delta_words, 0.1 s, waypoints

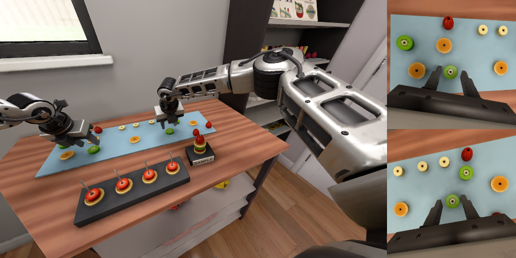R -112 334 488, -17 91 38, 91 -1 41, 45. L -399 333 365, -6 91 41, 99 0 15, 45. Base. Camera 388, 0 59 81, 100 0 0

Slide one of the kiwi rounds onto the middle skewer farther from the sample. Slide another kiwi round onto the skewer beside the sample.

R down 24 near 1 cw 1 L down 24 cw 1
